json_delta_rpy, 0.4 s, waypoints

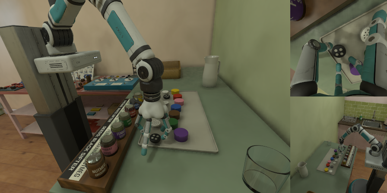R 581 -271 46, 0 0 -100, 99 11 0, 61, tips 0 -38 146, 109 -36 132, 23 31 147, -22 31 146, -110 -35 132. Base. Camera 646 -690 390, -19 90 -40, 98 17 -9

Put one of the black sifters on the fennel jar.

{"arm": {"position": {"x": 0.5, "y": 0.2, "z": -21.3}, "rotation": {"roll": -0.1, "pitch": 0.0, "yaw": 0.0}, "grip": 0.21, "thumb": {"thumb_x": 0.0, "thumb_y": 18.2, "thumb_z": -4.9}, "index": {"index_x": 1.6, "index_y": -0.4, "index_z": -1.5}, "middle": {"middle_x": -10.4, "middle_y": -13.9, "middle_z": -3.8}, "ring": {"ring_x": 9.4, "ring_y": -13.3, "ring_z": -3.9}, "little": {"little_x": -0.2, "little_y": -0.7, "little_z": -0.1}}}
